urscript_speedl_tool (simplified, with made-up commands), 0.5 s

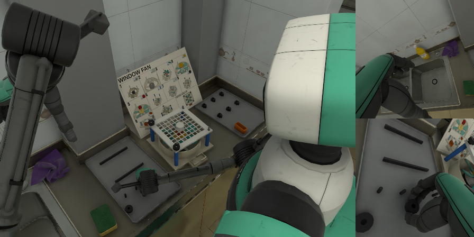R -127 908 568, -1 100 -1, -24 1 97, 21, tips 15 28 124, 24 64 125, 6 64 125, -10 40 58, -21 41 53. L -229 332 339, 0 100 0, 87 0 -49, 96, tips 15 12 123, 21 -106 124, 4 -106 125, -13 -107 122, -28 -104 102. Base. Camera 1719, 0 69 73, 100 -1 0

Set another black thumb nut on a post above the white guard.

right: speedl(in_tool([-0.093, 0.125, -0.116, -0.01, -0.01, -0.63]), a=5)
right: rq_move(238)
right: set_thumb([0.002, 0.002, 0.000])
right: set_index([0.000, 0.000, 0.000])
right: set_middle([0.000, 0.000, 0.000])
right: set_ring([0.001, 0.003, -0.002])
right: set_little([-0.001, 0.002, -0.001])
left: speedl(in_tool([0.000, 0.000, 0.000, 0.00, 0.00, 0.00]), a=5)
left: rq_move(0)
left: set_thumb([0.000, 0.000, 0.000])
left: set_index([0.000, 0.000, 0.000])
left: set_middle([0.000, 0.000, 0.000])
left: set_ring([0.000, 0.000, 0.000])
left: set_little([0.000, 0.000, 0.000])
set_base([0.000, 0.000, 0.000])
